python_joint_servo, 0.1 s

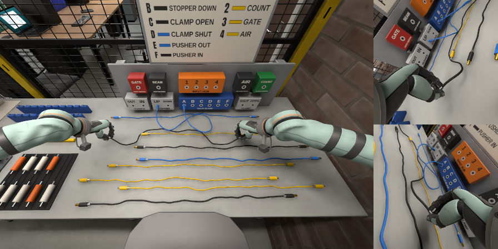R joints 43 74 -50 123 68 -56 43, 451 -224 68, 4 -2 -100, 81 58 2, 6, tips 13 29 104, 20 47 105, 4 47 106. L joints 34 86 -44 120 72 -51 40, 449 322 71, 1 8 -100, -90 43 3, 6, tips 12 -29 105, 19 -46 105, 5 -49 105. Torso joints 252. Base. Head 0 45. Camera 133 0 552, 62 0 -78, 0 -100 0
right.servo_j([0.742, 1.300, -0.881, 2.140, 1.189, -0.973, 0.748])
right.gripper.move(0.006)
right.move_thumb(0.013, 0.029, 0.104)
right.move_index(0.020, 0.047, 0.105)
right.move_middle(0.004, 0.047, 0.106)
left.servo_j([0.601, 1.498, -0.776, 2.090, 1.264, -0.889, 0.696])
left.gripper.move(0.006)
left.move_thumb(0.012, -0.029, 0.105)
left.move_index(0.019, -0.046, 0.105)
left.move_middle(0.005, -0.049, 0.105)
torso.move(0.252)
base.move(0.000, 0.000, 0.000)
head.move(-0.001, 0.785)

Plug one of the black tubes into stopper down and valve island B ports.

right.servo_j([0.800, 1.254, -0.910, 2.102, 1.280, -0.938, 0.581])
right.gripper.move(0.000)
right.move_thumb(0.015, 0.046, 0.097)
right.move_index(0.018, 0.038, 0.101)
right.move_middle(0.004, 0.038, 0.101)
left.servo_j([0.682, 1.436, -0.809, 2.070, 1.385, -0.917, 0.506])
left.gripper.move(0.000)
left.move_thumb(0.015, -0.049, 0.096)
left.move_index(0.017, -0.036, 0.101)
left.move_middle(0.004, -0.040, 0.101)
